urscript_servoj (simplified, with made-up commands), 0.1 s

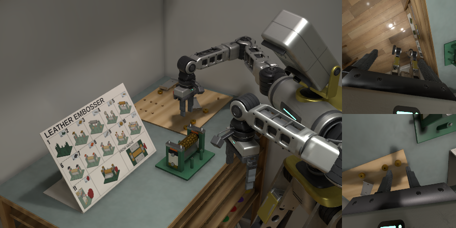R joints 82 101 -83 118 91 -89 -104, 292 -453 102, 0 0 -100, 85 52 0, 37. L joints 123 45 -97 111 -62 97 -113, 369 165 264, 0 0 -100, 0 -100 0, 110. Torso joints 415. Base. Camera 862 1045 1045, -27 -81 -51, -95 32 -1
right: servoj([1.4287, 1.7680, -1.4426, 2.0631, 1.5890, -1.5523, -1.8202])
right: rq_move(169)
left: servoj([2.1479, 0.7874, -1.6947, 1.9451, -1.0881, 1.6897, -1.9784])
left: rq_move(0)
set_torso([0.415])
set_base([0.000, 0.000, 0.0000])

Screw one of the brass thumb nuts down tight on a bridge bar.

right: servoj([1.3989, 1.7780, -1.4885, 2.0570, 1.5581, -1.4838, -1.9140])
set_base([0.000, 0.000, -0.0001])
